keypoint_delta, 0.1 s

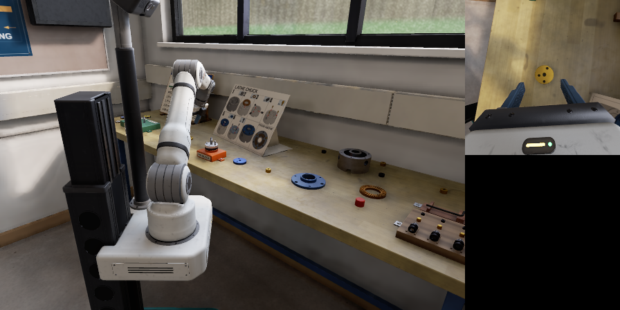R -209 404 1486, -38 89 23, 52 0 85, 74. Base. Camera 1357, 0 36 93, 100 -1 0

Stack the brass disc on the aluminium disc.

R500528520503500479478500492 B500500500
